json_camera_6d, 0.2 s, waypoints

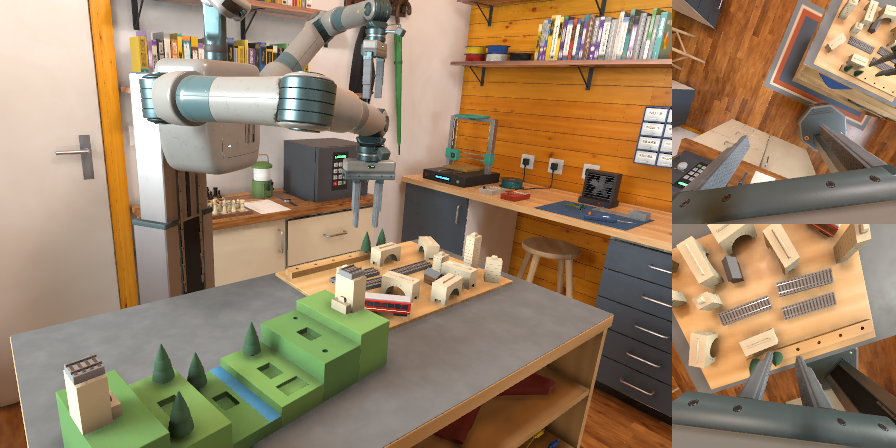R 77 -5 1234, -5 95 29, -98 1 -18, 41. L 122 -431 1554, -4 96 29, -35 26 -90, 128. Base. Camera 470, 4 -96 -29
{"right": {"position": [0.077, -0.005, 1.234], "rotation": [0.173, 0.298, -0.939, -0.984, 0.007, -0.179], "gripper": 0.041}, "left": {"position": [0.122, -0.431, 1.554], "rotation": [0.936, 0.137, -0.324, -0.349, 0.259, -0.901], "gripper": 0.128}, "base": [0.000, 0.000, 0.000]}

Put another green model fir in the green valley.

{"right": {"position": [0.086, 0.015, 1.265], "rotation": [0.219, 0.295, -0.930, -0.975, 0.022, -0.223], "gripper": 0.041}, "left": {"position": [0.122, -0.431, 1.554], "rotation": [0.936, 0.136, -0.324, -0.349, 0.257, -0.901], "gripper": 0.128}, "base": [0.000, 0.000, 0.000]}
